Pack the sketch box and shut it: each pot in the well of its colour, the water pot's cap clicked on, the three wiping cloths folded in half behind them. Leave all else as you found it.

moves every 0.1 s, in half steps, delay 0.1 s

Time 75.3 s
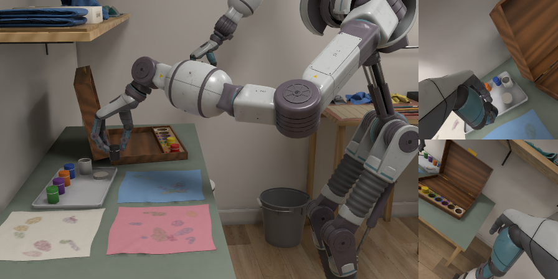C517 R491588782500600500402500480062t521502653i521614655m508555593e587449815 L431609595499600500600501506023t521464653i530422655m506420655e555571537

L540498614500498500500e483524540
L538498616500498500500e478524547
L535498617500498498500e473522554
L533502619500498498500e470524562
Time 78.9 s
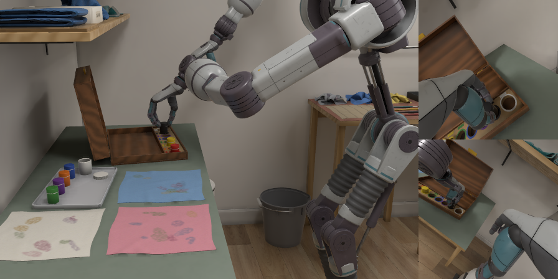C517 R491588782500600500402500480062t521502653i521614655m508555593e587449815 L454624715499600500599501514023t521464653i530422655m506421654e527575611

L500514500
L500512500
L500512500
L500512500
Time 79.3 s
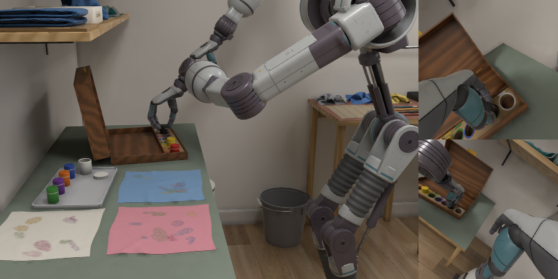C517 R491588782500600500402500480062t521502653i521614655m508555593e587449815 L454627715499600500599501514023t521464653i530422655m506421654e527576611

L500512500
L500510500
L500508498
L500500500
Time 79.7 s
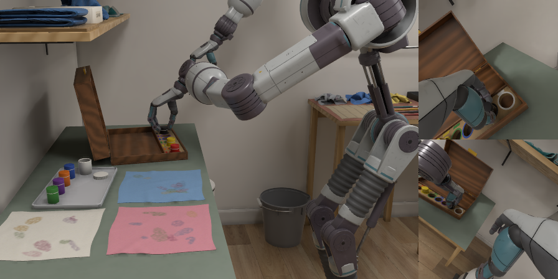C517 R491588782500600500402500480062t521502653i521614655m508555593e587449815 L454628715499600500599501514023t521464653i530422655m506421654e528577612

hold
hold
hold
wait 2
Lt501491498i500506498m500504498
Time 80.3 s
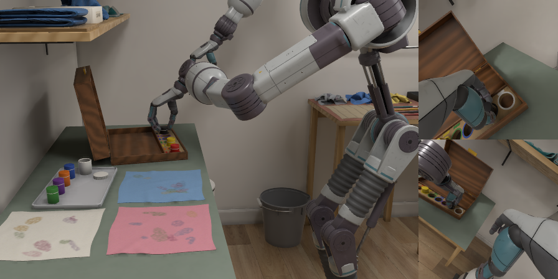C517 R491588782500600500402500480062t521502653i521614655m508555593e587449815 L454628715499600500599501514023t521465653i530422655m506421654e528577612

L500500498t500497499i500502499m500501499
Lt500501500i500499500m500499500
hold
Li500499500m500499500
Lt500501500i500499500m500499500
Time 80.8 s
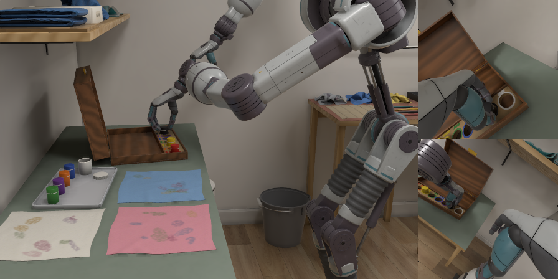C517 R491588782500600500402500480062t521502653i521614655m508555593e587449815 L454628715499600500599501514026t521466653i530420655m506419654e528577611

Lt500503500i500497500m500497500
Lt500507500i500492500m500494500
Lt500509500i500489500m500491500
Lm500492500
Lt500503500
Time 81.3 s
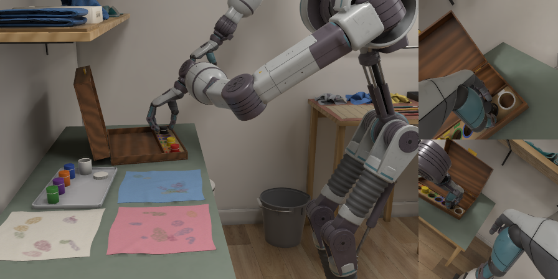C517 R491588782500600500402500480062t521502653i521614655m508555593e587449815 L454628714499600500599501514042t521474653i530411655m506412654e528577611

hold
hold
hold
L500494500
L500486500
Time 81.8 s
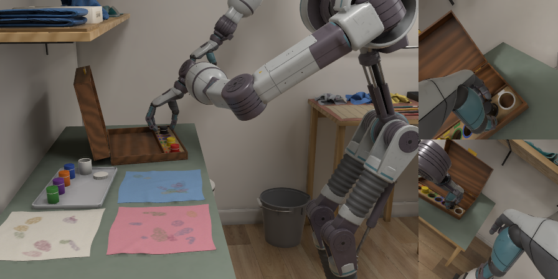C517 R491588782500600500402500480062t521502653i521614655m508555593e587449815 L454628715499600500599501514047t521476653i530408655m506409654e528577611

L500474500
L500462500
L499448494
L497442479e485476481
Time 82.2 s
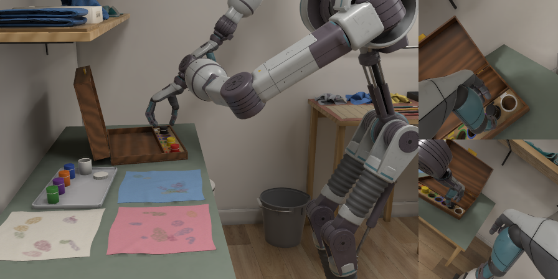C517 R491588782500600500402500480062t521502653i521614655m508555593e587449815 L454620714499600501599501514047t521476653i530408655m506409654e526575611

L491454442e489480445
L487470405500502498500e498490415
L485490380e509500396
L484494376500502498500e516498393
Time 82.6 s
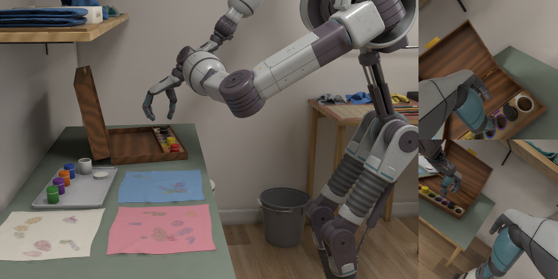C517 R491588782500600500402500480062t521502653i521614655m508555593e587449815 L452613698499600501599500513047t521476653i530408655m506409654e526573595

L484498378e521496396
L483498380500502500500t500501500i500499500m500499500e525494399
L485500380e527492399
L486500378498502500500e530488402
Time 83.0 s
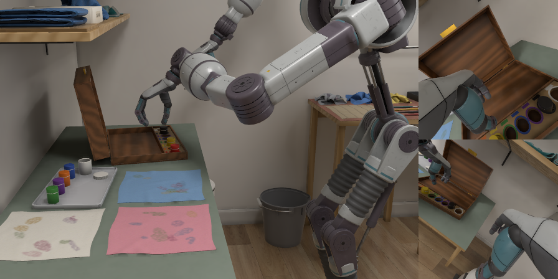C517 R491588782500600500402500480062t521502653i521614655m508555593e587449815 L448613673499600501599501512048t521476653i530408655m506408654e531571574

L484500378498502498500e534486406
L482496377500502498500e535484411
L481498379500502498500e539484413
L481498379500502500500e538482417
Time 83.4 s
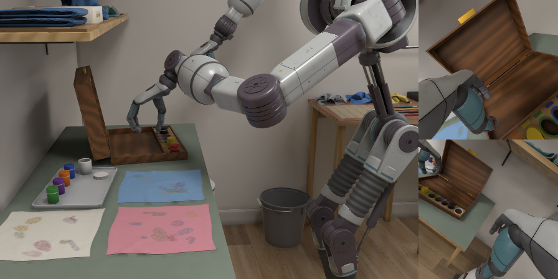C517 R491588782500600500402500480062t521502653i521614655m508555593e587449815 L445613648500600500600500510048t521476653i530407655m506408654e538569556

L475496380500502500500e537476425
L469500381500502500500t500501500i500499500m500499500e535478433
L460500384500502500500e530476442
L456502387500502500500e524476451
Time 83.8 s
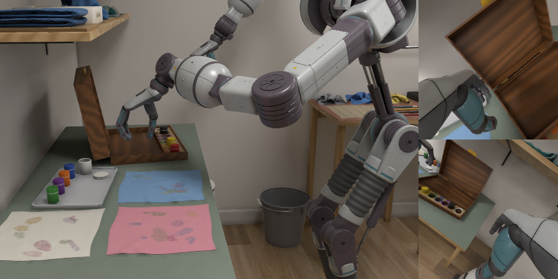C517 R491588782500600500402500480062t521502653i521614655m508555593e587449815 L439613624500600500600500508049t521477653i530407655m506407654e545564542

L450500388500502500500
L443498391500502500500
L438502397500502500500
L431502399500502500500
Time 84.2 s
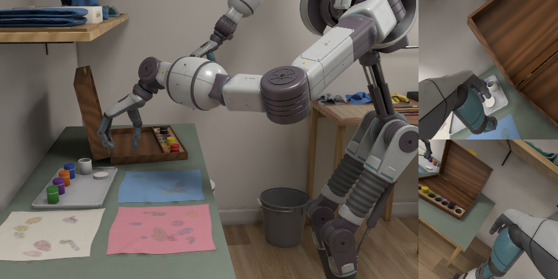C517 R491588782500600500402500480062t521502653i521614655m508555593e587449815 L428613602501600500600499507050t521477653i530407655m506407654e548560536

L427502401500504502500e488476496
L427500403e483474503
L427500403500502502500e478476511
L427500405
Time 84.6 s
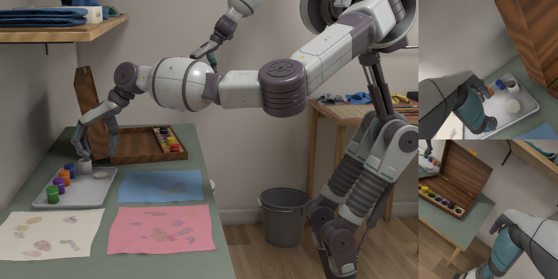C517 R490588782500600500402500480062t521502653i521614655m508555593e587449815 L413613582501600500600499504050t521477653i530407655m506407654e545555536

L427504403500502500500
L425502404500502502500
L426506407498502502500
L433514414498502502500
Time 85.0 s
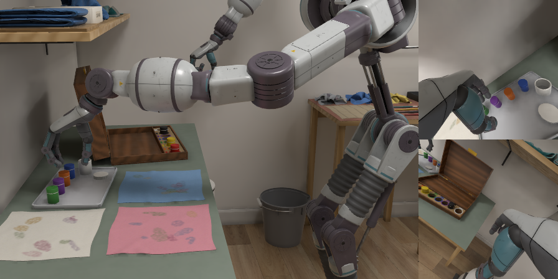C517 R491588782500600500402500481062t521502653i521614655m508555593e587449815 L398614562501600501600499503050t521477653i530407655m506407654e536551544

L453526442
L475538469
L491548492
L498546500
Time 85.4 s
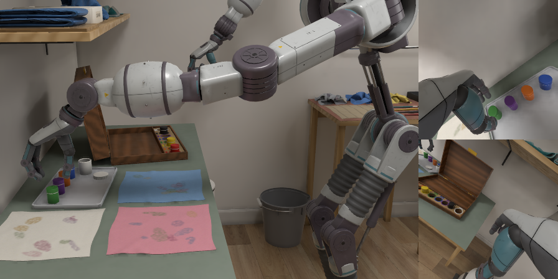C517 R490588782500600500402500480062t521502653i521614655m508555593e587449815 L391621553501600501600499502050t521477653i530407655m506407654e530550554

L500542502
L500534500
L500524502
L500514502
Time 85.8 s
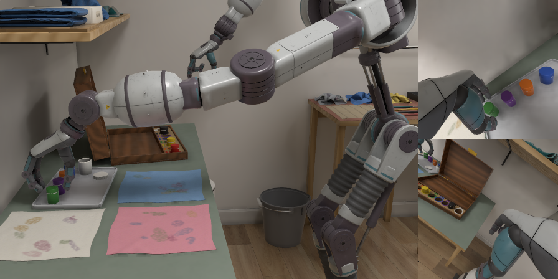C517 R491588782500600500402500480062t521502653i521614655m508555593e587449815 L391628553501600500600499502050t521477653i530407655m506407654e529552557

L500506500
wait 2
Lt500497500i500503500m500503500
Lt500495500i500505500m500505500
Lt500495500i500505500
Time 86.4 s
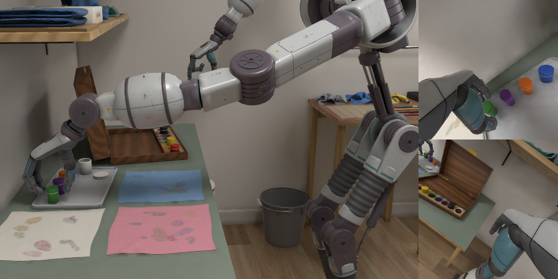C517 R491588782500600500402500480062t521502653i521614655m508555593e587449815 L391629553500600500600500502047t521476653i530408655m506408654e529553557

Lt500496500i500505500m500505500
Lt500496500i500505500m500505500
Li500505500m500505500
Lt500496500i500505500m500505500
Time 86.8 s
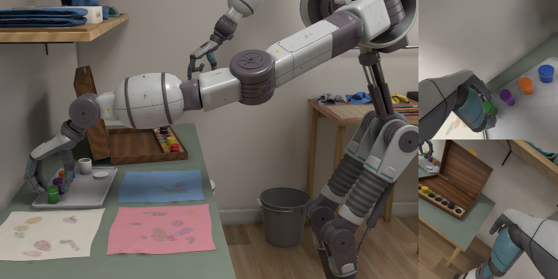C517 R491588782500600500402500480062t521502653i521614655m508555593e587449815 L391629553500600500600500502035t521470653i530415655m506415654e529553557

Lt500496500i500505500m500505500
Lt500496500i500505500m500505500
Lt500496500i500505500m500505500
Lt500501500i500506500m500505500
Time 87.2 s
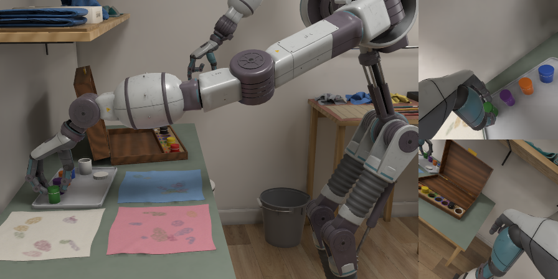C517 R491588782500600500402500480062t521502653i521614655m508555593e587449815 L391629553500600500600500502026t522467653i530420655m506420655e529553557

Lt500497499i500502499m500500499
Lt500492498i500503498m500501499
Lt501486497i499504498m500501499
Li499506498m500503499
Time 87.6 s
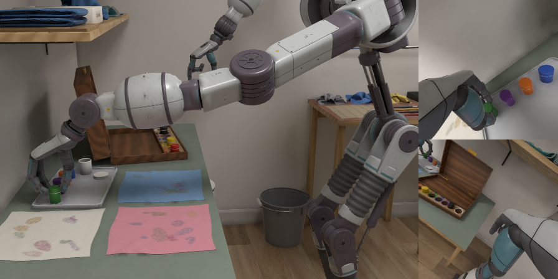C517 R491588782500600500402500480062t521502653i521614655m508555593e587449815 L391629553500600500600500502024t521466653i530422654m506421654e529553557

Li499507498
Li500508498m501504498
Lt501491498i500507499m501504499
Lt501493498i500505499m500503499
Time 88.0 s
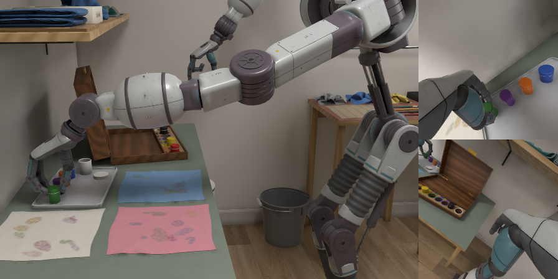C517 R491588782500600500402500480062t521502653i521614655m508555593e587449815 L391629553500600500600500502023t521465653i530422654m506421654e529553557

hold
Lm500503499
L500498500
L500492500
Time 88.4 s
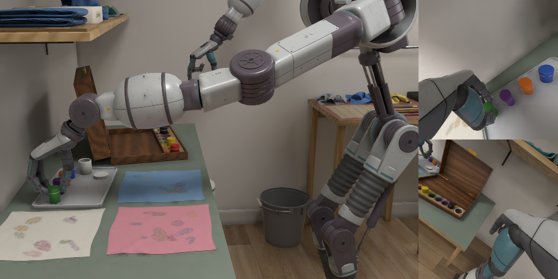C517 R491588782500600500402500480062t521502653i521614655m508555593e587449815 L391629553500600500600500502023t522465653i530422655m505421654e529553557

L500482500
L500468500
L500454502e504480474
L500442500
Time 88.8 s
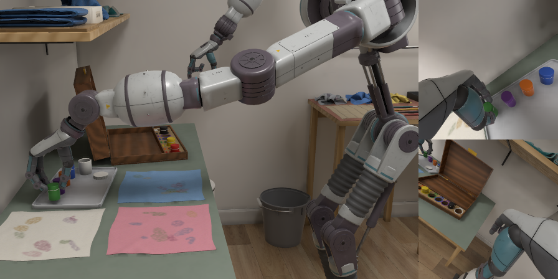C517 R490588782500600500402500480062t521502653i521614655m508555593e587449815 L391624553500600500600500502023t522465653i530422655m506421654e530551554

L507438509
L522442528
L540454553
L557476574500498500500t500491498i500506498
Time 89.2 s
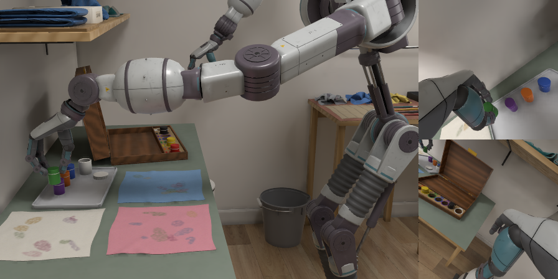C517 R490588782500600500402500480062t521502653i521614655m508555593e587449815 L394612557500600499600500502023t522465653i530422655m506421654e535549545

L569492588t501490498i500507498m500504499
L573500595t501489498e541518460
L573498595502498498500e534512467
L573498595
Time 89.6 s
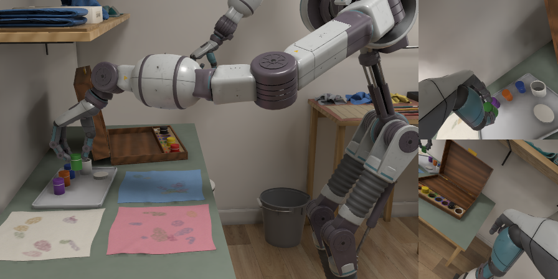C517 R491588782500600500402500480062t521502653i521614655m508555593e587449815 L408610575499600499600501504023t521465653i530422654m505421655e543552536

L573500597502498498500
L571500597500498498500
L571498597500498498500
L569500599500498498500e505516505
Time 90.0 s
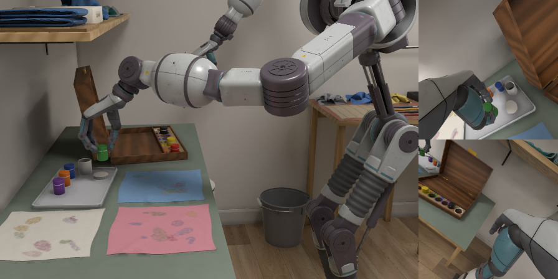C517 R491588782500600500402500480062t521502653i521614655m508555593e587449815 L422609594499600499600501506023t521465653i530422654m505421655e548557534

L567500600500498498500e498514512
L564500604500498498500e492518521
L560502605e487522528
L555502606500498498500e482522536
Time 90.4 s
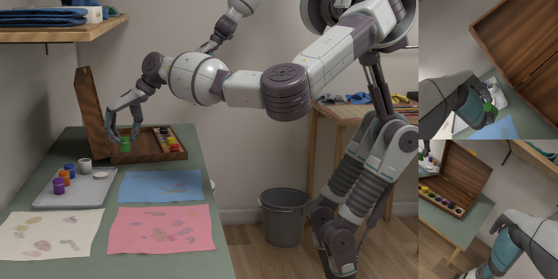C517 R491588782500600500402500480062t521502653i521614655m508555593e587449815 L436609614499600500600501507023t521465653i530422654m505421655e547560537

L551502608500496498500e476522545
L547502611e473524552
L544502613500498498500e470524560
L540504612500498500500e467524565
